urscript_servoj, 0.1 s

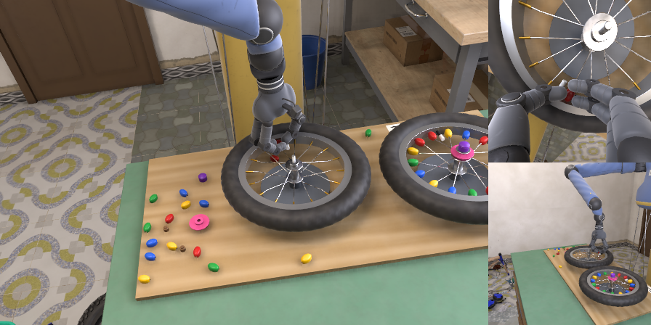R joints 84 33 -123 118 -55 -20 -123, 548 -114 82, 0 7 -100, 39 -92 -7, 4, tips 0 -16 159, 15 7 158, -15 15 160. Torso joints 877. Camera 1359 -313 789, -74 9 -67, 22 97 -11
servoj([1.4727, 0.5673, -2.1485, 2.0546, -0.9555, -0.3490, -2.1528])
rq_move(248)
set_thumb([0.000, -0.016, 0.159])
set_index([0.015, 0.007, 0.158])
set_middle([-0.015, 0.015, 0.160])
set_torso([0.877])

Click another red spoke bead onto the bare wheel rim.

servoj([1.4684, 0.5679, -2.1493, 2.0526, -0.9514, -0.3537, -2.1565])
rq_move(255)
set_thumb([0.000, -0.011, 0.156])
set_middle([-0.015, 0.008, 0.157])
